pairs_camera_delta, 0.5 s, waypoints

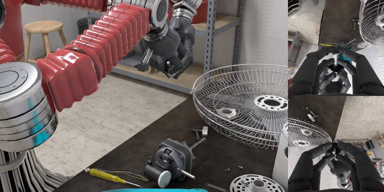R 60 -86 904, 24 38 89, -89 -28 36, 12, tips 19 -17 145, 18 11 146, -18 5 144, -18 -11 146. L 74 -68 952, -20 93 -30, 96 12 -26, 2, tips 19 9 146, 18 -8 146, -18 -10 144, -18 10 144. Camera 521, -2 -90 -43

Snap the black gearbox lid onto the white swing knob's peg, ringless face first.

R: position x=+0 y=-1 z=-2 rotation rx=+0.0 ry=+0.0 rz=+0.0 grip=+59 thumb thumb_x=+0 thumb_y=-27 thumb_z=+1 index index_x=+0 index_y=+32 index_z=+1 middle middle_x=+0 middle_y=+37 middle_z=+2 ring ring_x=+0 ring_y=-32 ring_z=+0 | L: position x=+0 y=+0 z=-1 rotation rx=+0.1 ry=-0.1 rz=+0.0 grip=+1 thumb thumb_x=+0 thumb_y=-1 thumb_z=+0 index index_x=+0 index_y=-1 index_z=+0 middle middle_x=+0 middle_y=+14 middle_z=-6 ring ring_x=+0 ring_y=-14 ring_z=-7
